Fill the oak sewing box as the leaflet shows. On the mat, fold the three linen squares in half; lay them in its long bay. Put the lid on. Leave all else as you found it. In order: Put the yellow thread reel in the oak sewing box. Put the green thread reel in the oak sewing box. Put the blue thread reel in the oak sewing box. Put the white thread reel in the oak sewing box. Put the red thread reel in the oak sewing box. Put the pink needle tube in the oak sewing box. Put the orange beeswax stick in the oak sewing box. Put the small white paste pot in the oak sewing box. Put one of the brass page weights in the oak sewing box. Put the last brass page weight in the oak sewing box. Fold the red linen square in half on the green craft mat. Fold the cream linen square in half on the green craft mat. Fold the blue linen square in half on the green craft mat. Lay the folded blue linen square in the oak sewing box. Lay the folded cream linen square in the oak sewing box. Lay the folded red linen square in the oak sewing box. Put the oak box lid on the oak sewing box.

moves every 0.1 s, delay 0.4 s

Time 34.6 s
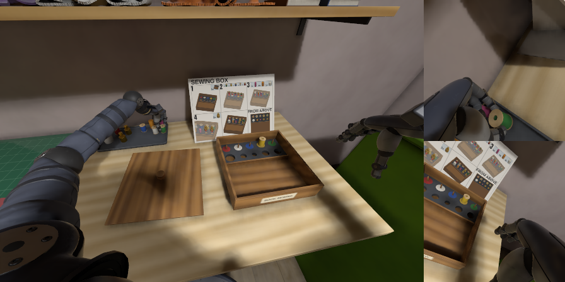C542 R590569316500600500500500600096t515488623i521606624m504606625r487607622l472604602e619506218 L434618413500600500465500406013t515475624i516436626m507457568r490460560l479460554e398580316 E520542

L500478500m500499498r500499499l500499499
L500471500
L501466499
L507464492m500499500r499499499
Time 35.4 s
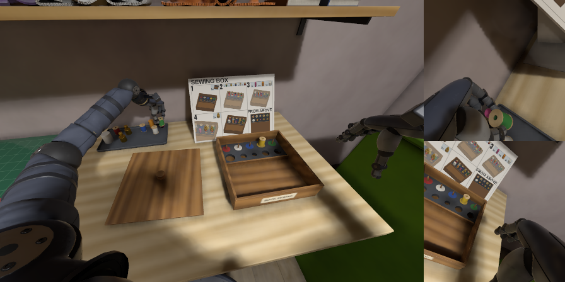C542 R590569315500600500500500600096t515488623i521606624m504606625r487607622l472604602e619506218 L435605412500600500465500406014t515475624i516436626m507456563r490458557l478458551e398575318 E520542

L533499462499504500500
L533499462499504500500
L533498462499504499500e495498496
L533498463500504499500
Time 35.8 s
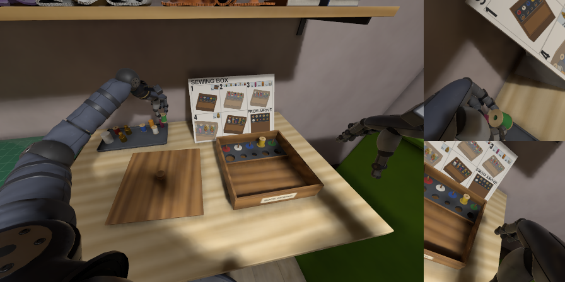C542 R590569316500600499500501600096t515488623i521606624m504606625r487607622l472604602e619506218 L444595402500600500462500408014t515474624i516436626m507455563r490457556l478458551e394573316 E520542

L534498465500504500500
L539499473499504500500
L544499483499504500500
L548500494499503500500
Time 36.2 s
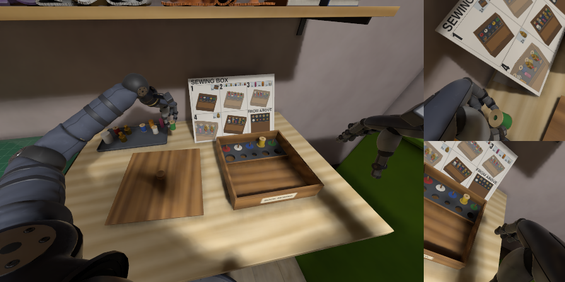C542 R590569315500600499500501600096t515488623i521606624m504606625r487607622l472604602e619506218 L458594385500600500457500410014t515474624i516436626m507455563r490457556l478458551e391573313 E520542

L549501502499502500500
L549501506500502500500
L549500506500502500500
L549500505500502500500
